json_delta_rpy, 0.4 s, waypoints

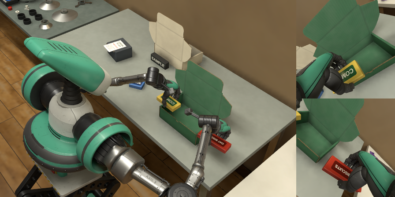R 515 -322 923, 0 0 -100, 98 17 0, 44, tips 15 15 124, 21 74 125, 4 74 125, -12 74 122, -27 70 109. L 531 -43 928, 0 0 -100, -100 0 0, 50, tips 15 -11 124, 21 -76 126, 4 -76 126, -13 -76 121, -27 -73 109. Base. Camera -349 -889 2066, 48 55 -68, 76 -65 1

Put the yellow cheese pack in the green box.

{"right": {"position": {"x": 0.0, "y": 1.1, "z": 0.6}, "rotation": {"roll": -0.1, "pitch": 0.0, "yaw": 0.0}, "grip": 0.31, "thumb": {"thumb_x": -0.3, "thumb_y": 13.3, "thumb_z": -2.0}, "index": {"index_x": -0.1, "index_y": -7.2, "index_z": -1.0}, "middle": {"middle_x": 0.1, "middle_y": -5.1, "middle_z": -1.1}, "ring": {"ring_x": 0.2, "ring_y": -1.5, "ring_z": -0.2}, "little": {"little_x": -0.1, "little_y": -0.2, "little_z": 0.0}}, "left": {"position": {"x": 0.0, "y": 1.1, "z": 0.5}, "rotation": {"roll": -0.1, "pitch": 0.0, "yaw": 0.0}, "grip": 0.37, "thumb": {"thumb_x": -0.4, "thumb_y": -15.0, "thumb_z": -1.7}, "index": {"index_x": 0.5, "index_y": 7.9, "index_z": -1.1}, "middle": {"middle_x": 0.3, "middle_y": 4.7, "middle_z": -1.0}, "ring": {"ring_x": 0.0, "ring_y": 1.6, "ring_z": 0.4}, "little": {"little_x": 0.1, "little_y": 0.2, "little_z": 0.0}}, "base": {"forward": -0.7, "left": -73.5, "turn_left": 0.2}}
